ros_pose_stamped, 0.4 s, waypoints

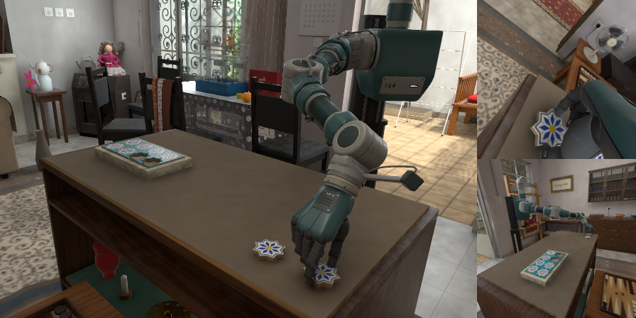R 734 -379 850, 0 0 -100, 67 -74 0, 29, tips 15 15 125, 15 75 125, 7 43 70, -9 40 62, -21 39 56. Base. Camera 1244 -551 1229, -94 5 -33, 4 100 3
pose: {position: {x: 0.7345, y: -0.3792, z: 0.8500}, orientation: {x: 0.934, y: 0.358, z: 0.000, w: 0.002}}
gripper: {position: 0.0291}
thumb: {thumb_x: 0.0151, thumb_y: 0.0152, thumb_z: 0.1245}
index: {index_x: 0.0150, index_y: 0.0753, index_z: 0.1253}
middle: {middle_x: 0.0066, middle_y: 0.0433, middle_z: 0.0704}
ring: {ring_x: -0.0095, ring_y: 0.0402, ring_z: 0.0624}
little: {little_x: -0.0206, little_y: 0.0392, little_z: 0.0561}
base: {forward: 0.0000, left: 0.0000, turn_left: 0.000}

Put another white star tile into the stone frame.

pose: {position: {x: 0.7254, y: -0.3859, z: 0.8816}, orientation: {x: 0.934, y: 0.358, z: 0.000, w: 0.002}}
gripper: {position: 0.0139}
thumb: {thumb_x: 0.0161, thumb_y: 0.0289, thumb_z: 0.1224}
index: {index_x: 0.0170, index_y: 0.0624, index_z: 0.1226}
middle: {middle_x: 0.0066, middle_y: 0.0433, middle_z: 0.0663}
ring: {ring_x: -0.0095, ring_y: 0.0402, ring_z: 0.0584}
little: {little_x: -0.0206, little_y: 0.0392, little_z: 0.0541}
base: {forward: 0.0001, left: 0.0000, turn_left: 0.000}
